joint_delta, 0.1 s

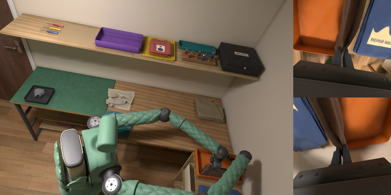R joints 112 37 -117 63 99 -82 -129, 1016 -436 164, 14 -16 -98, 49 87 -7, 6. L joints 100 -8 -90 58 99 -88 38, 841 -343 164, 3 -10 -99, -48 -87 7, 7. Torso joints 477. Base. Camera -62 -629 1547, 36 58 -73, 91 -38 15

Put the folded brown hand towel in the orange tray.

R490490499492496498501497 L489509502507499506498498 B500500500
